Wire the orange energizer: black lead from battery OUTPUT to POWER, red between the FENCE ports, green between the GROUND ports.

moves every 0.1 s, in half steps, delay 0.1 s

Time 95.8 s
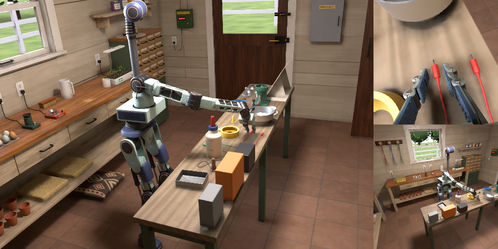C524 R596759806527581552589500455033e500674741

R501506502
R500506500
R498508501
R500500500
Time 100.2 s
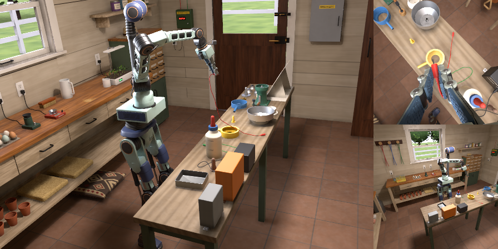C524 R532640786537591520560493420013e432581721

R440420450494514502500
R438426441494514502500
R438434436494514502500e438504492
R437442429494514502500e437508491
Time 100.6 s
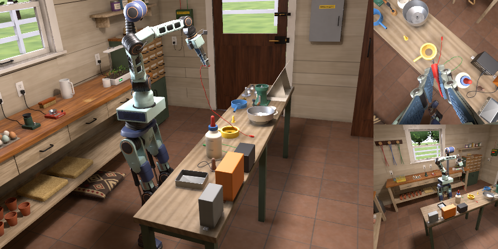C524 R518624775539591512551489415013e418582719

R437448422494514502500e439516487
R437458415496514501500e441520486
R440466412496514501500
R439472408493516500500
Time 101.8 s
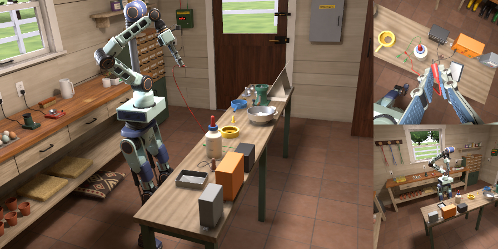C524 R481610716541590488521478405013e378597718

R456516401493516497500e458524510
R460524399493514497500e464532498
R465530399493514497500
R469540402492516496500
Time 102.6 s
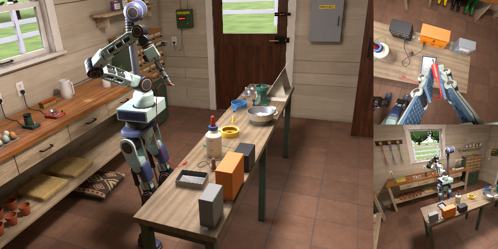C524 R467625673542586472499470405013e365612716

R496572419494514495500
R502578423494514495500
R508582428493514493500
R513586432493514493500
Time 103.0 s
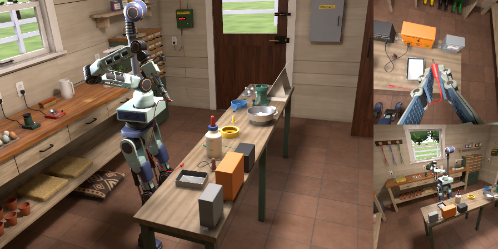C524 R466642656541584464488466407013e363620713

R515588438494514492500e499544481
R518590443494514492500e502548479
R518592443493514493500e508546477
R519592444494514495500e507548478
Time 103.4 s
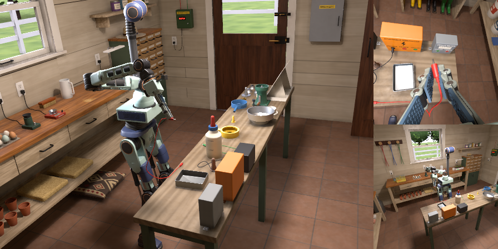C524 R469661642541580456477463410013e363630708

R521592443494512492500
R521590443494512492500
R519590444495510493500e521550475
R521592443497508495500e521560475
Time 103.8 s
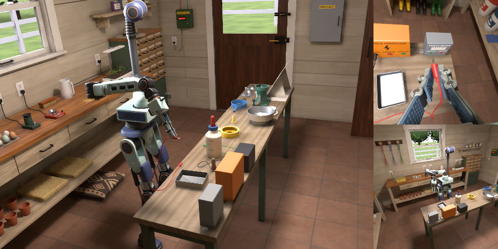C524 R472681629541576450467461414013e367640703

R521592443497506495500e529556475
R521594443496506498500
R519592444496504498500
R521592443e537562479
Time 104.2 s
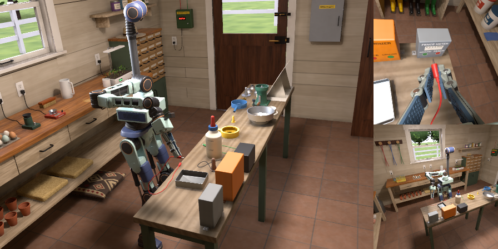C524 R476699619540575447463460416013e371649699

R520594442e544566479
R520596442e548560481
R519592444e549550482
R519594444e554552483
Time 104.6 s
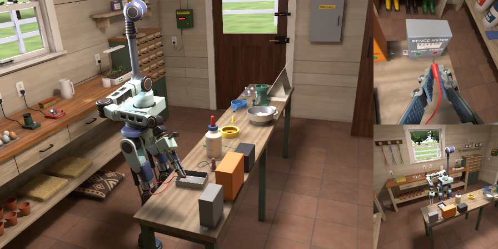C524 R480721605540574447463460416013e383664694

R519590444e557550487
R522586448e564546486
R522578455500502500500e565538488
R522566465e559532493
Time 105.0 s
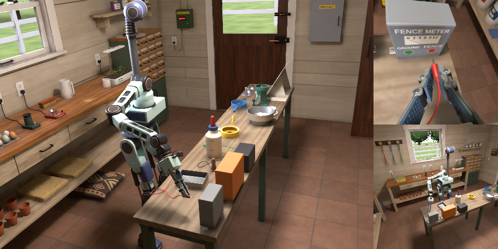C524 R484740593540574447463460416013e396673691

R520552473
R520538481e543510494
R518526487e534496493
R510512493e519496496
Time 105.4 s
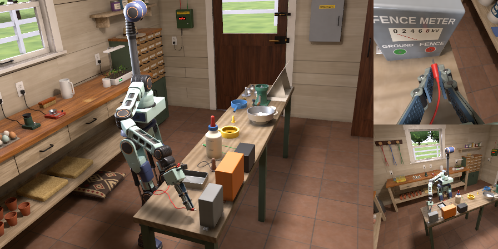C524 R488750588540574446462460417013e405676690

Re506496498
R500500500
hold
R502500499
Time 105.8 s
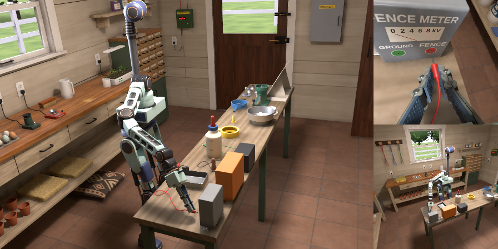C524 R488751587540574446462460417013e406676690

R506498498
R508498497
R508498497
R508498497
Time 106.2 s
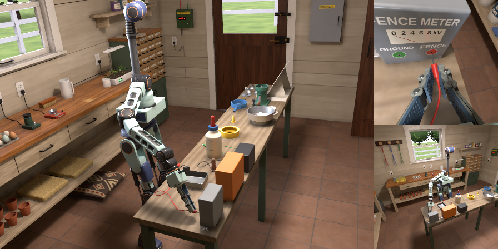C524 R490751586540574446462460417013e408676690

R509498496
R509498496
R509500496
R508498497
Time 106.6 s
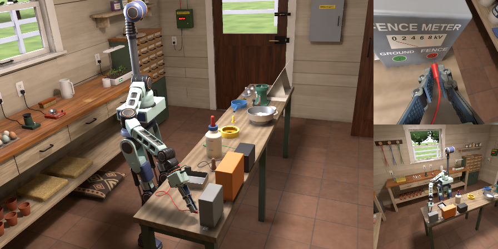C524 R492751586540574446462460417013e410675689

R509498496
R509500496
R509500496
R508500497
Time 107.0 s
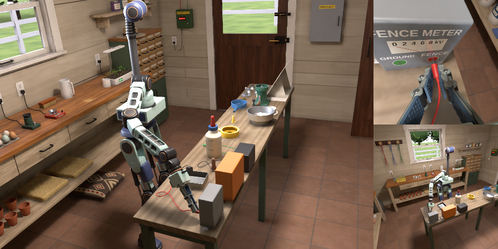C524 R493751585540574446462460417013e413675689

R508500497
R510500497
R513500498
R515498497
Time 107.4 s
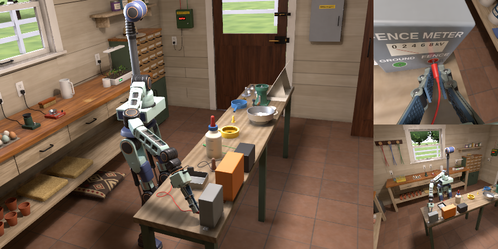C524 R494751584540574446462460417013e415675689

R514498500
R517498500498498497500
R519498499
R520498498
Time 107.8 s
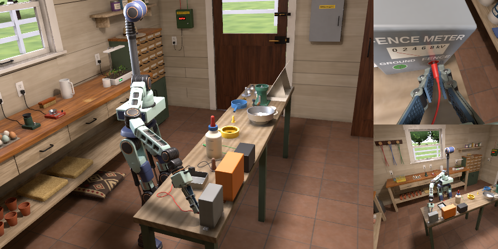C524 R495751584539574446462460417013e416675689

R525498497
R527498496
R522498499
hold
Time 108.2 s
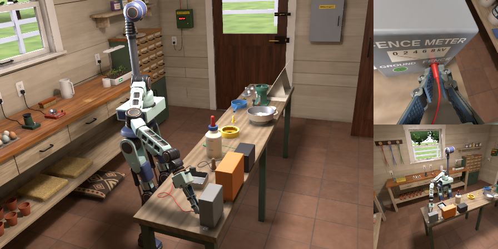C524 R496751584539574446462459417013e418675689

R520498501
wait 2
R517498500
R512498499
R507500500
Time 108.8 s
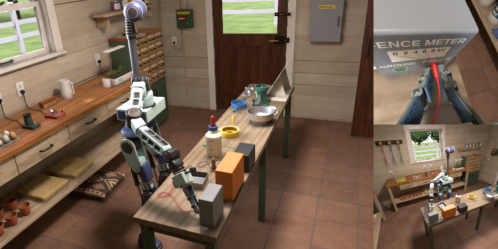C524 R496751584539574446462459417013e417675689

R503500500
R500500500
R496500501
hold
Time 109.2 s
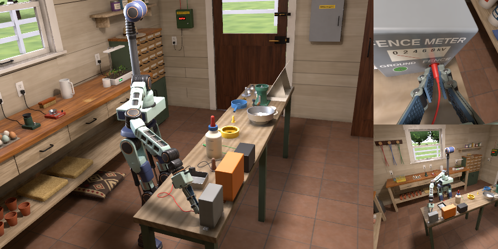C524 R496751584541573446462459417013e416676689

hold
R496500501501500502515
hold
R497500500500500500500
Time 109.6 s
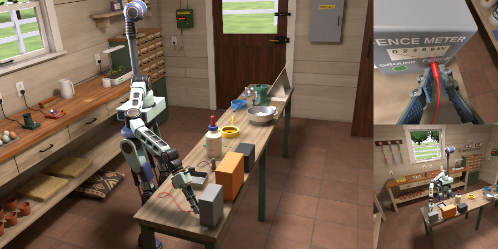C524 R496751584541574446462460417020e416676689

hold
R498500501
R494488509
R489474523
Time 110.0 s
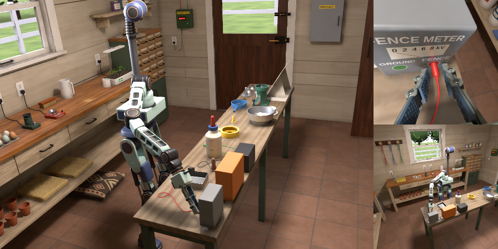C524 R495751584541574446462460417028e415676689

R486462542501498502500
R485462562502494506500e431468503
R494466578503486515500e443466503
R503476591503476522500
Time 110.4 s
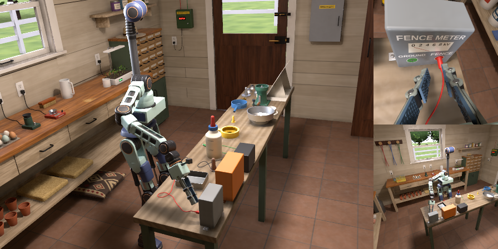C524 R492742597539576448468458415028e401668689

R509484592503472525500
R508488587503470525500
R507490589500468524500e480462502
R503490591496466522503e476466505
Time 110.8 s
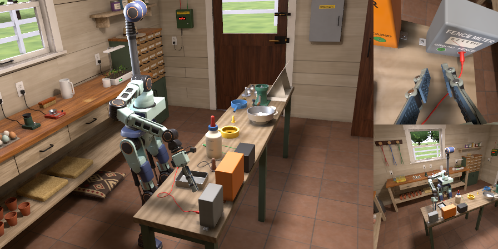C524 R494739616535582456495454411028e395659689

R496492591495466521500e475466506
R492492589495466521504e479462505
R489494589497466520500e479466508
R484492588500464517500e477466509
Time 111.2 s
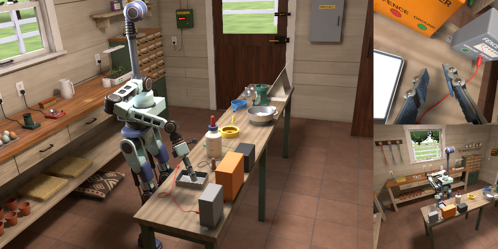C524 R492737635533586460524452416033e390652691

R480494583504464517500e475464510
R478498579507464517500e480468509
R481500573512464514500
R481504570515464511500
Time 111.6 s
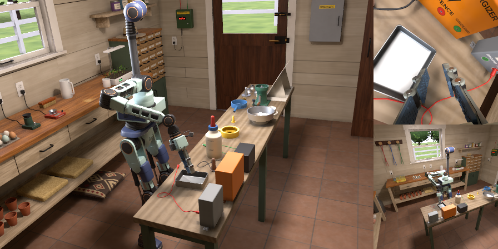C524 R488737650532590470547457423033e386646692

R483506566520466510500
R483508559520468510500e492500503
R487510554521468509500e497514500
R487510551525470507500
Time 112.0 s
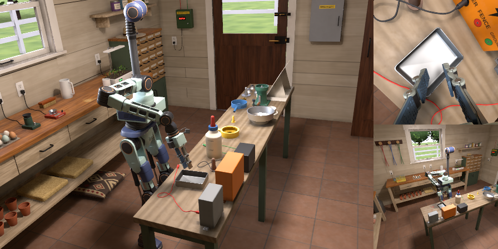C524 R484738664530595489567471432033e383643694

R490508544522474504500
R491508536520478503500
R493506527514482502500
R495506521511486502500
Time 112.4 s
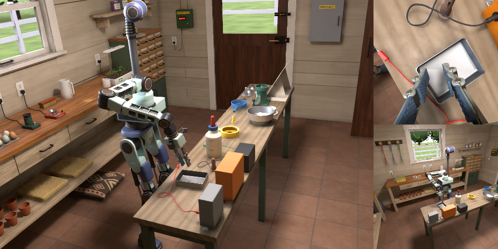C524 R482740673527596509580483442033e383647693

R496504512
hold
hold
R500500500
R500500503
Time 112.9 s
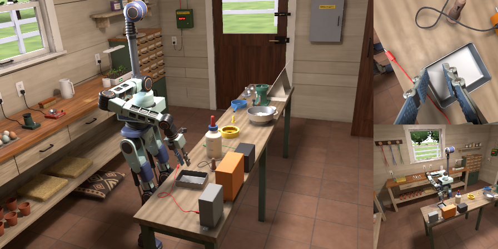C524 R481740675526596514582485445033e383648693

R496504515
R490508531501496502500
R485512545506488501500
R483514549511480502500
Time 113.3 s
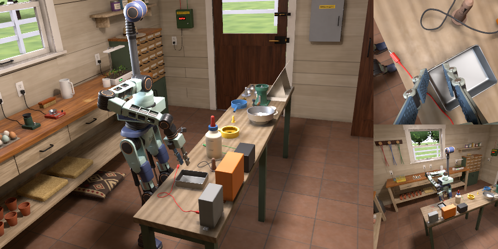C524 R479742681525595516584487448033e382648694

R478516552518474502500
R474516553521470502500e500536500
R469512554524470503500
R472510550526472501500
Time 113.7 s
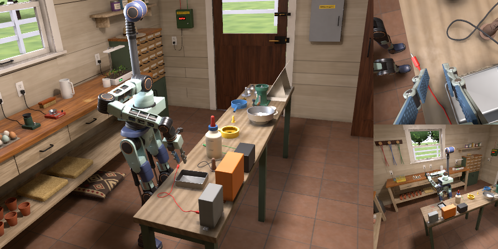C524 R474745693518592535594494465033e381655694

R477514541526474501500
R482522533526476501500
R486526522520480501500
R492528516517486500500
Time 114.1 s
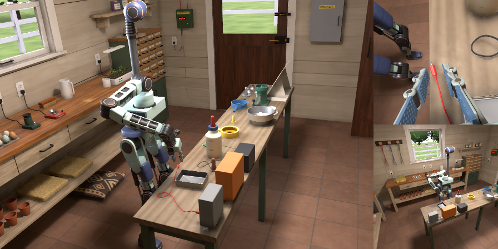C524 R470749699511585552598499480033e384660693

R494528512510492500500
R496526508506496501500
R498514504
R500504500
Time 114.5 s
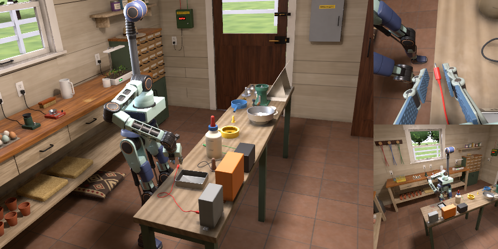C524 R468754702508581559599501486033e387666693

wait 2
R499502498
R499506498
R500508500
R500508500
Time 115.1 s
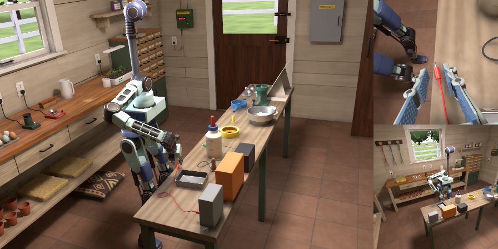C524 R468755701508581558599501486033e387667693

R500510500499500498500
R498510501
R498510501
R500510500500502500500
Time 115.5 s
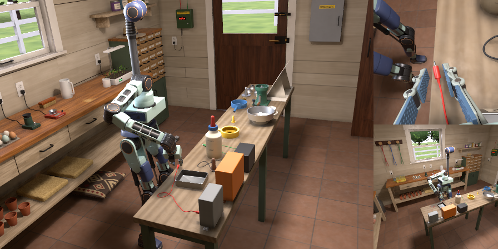C524 R468757702509581558599500486033e387668693

R500510500
R500510500
R500510500
R502508499
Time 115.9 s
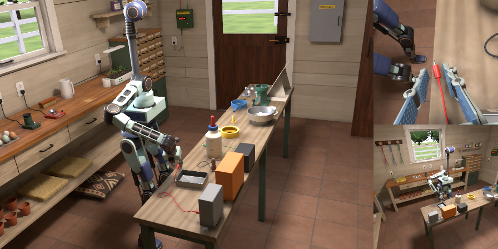C524 R468759702509581558599500485033e387669693

R500506497
R499506498
R500506500
R501506502
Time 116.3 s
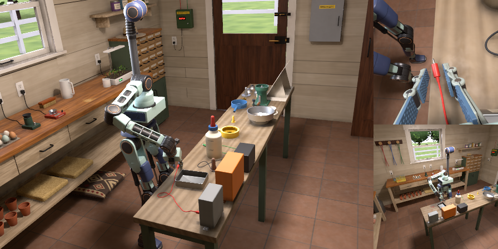C524 R468760701509581558599500485033e388670693

R500500500
hold
hold
hold
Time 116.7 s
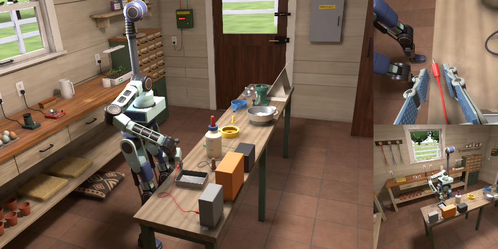C524 R468760701509581558599500485033e388670693

hold
hold
R501498502
R501498502500500500468
R500498500
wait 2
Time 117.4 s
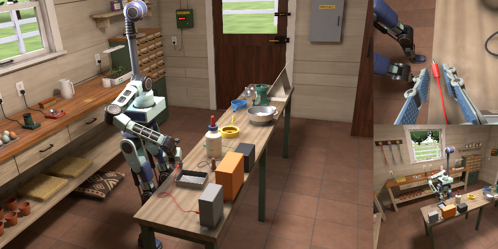C524 R468760701509581558599500485026e388669693

hold
hold
hold
hold
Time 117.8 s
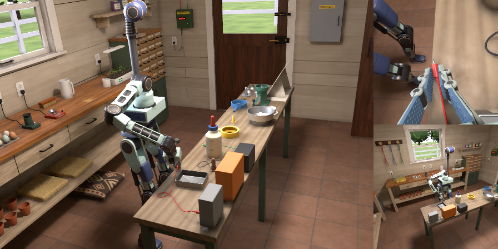C524 R468760701509581558599500485013e388669693

R502482499
R503464498498500501500
R507444495493506500500
R511434495488514501500
